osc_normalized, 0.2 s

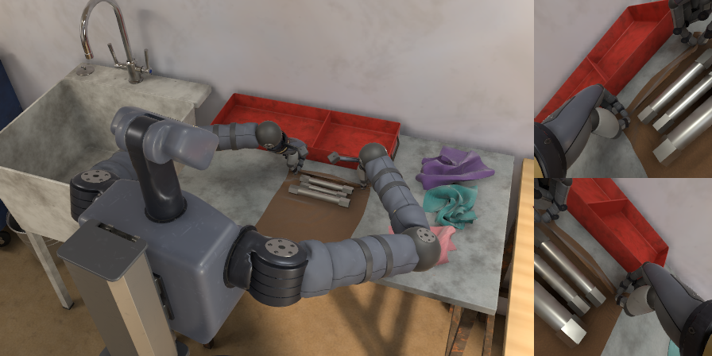R 648 -184 13, -1 -1 -100, 94 34 -1, 0, tips 18 40 122, 20 54 123, 6 45 63, -10 41 57, -22 41 52. L 622 22 12, -2 -1 -100, -99 14 2, 0, tips 16 -40 122, 17 -54 123, 6 -44 65, -10 -40 58, -21 -41 52. Base. Camera -472 -559 1141, 62 39 -68, 48 -87 -6

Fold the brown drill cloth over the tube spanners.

[-0.015, -0.005, 0.007, 0.000, 0.000, 0.000, 1.00, 0.004, 0.022, -0.015, 0.006, -0.027, -0.017, 0.000, 0.000, 0.000, 0.001, 0.006, -0.006, 0.000, 0.000, 0.000, -0.009, 0.002, -0.001, 0.000, 0.000, 0.000, 1.00, -0.001, -0.006, -0.004, 0.000, 0.000, 0.000, 0.000, -0.003, -0.008, 0.001, -0.005, -0.007, -0.002, -0.005, -0.006, 0.000, 0.000, 0.000]
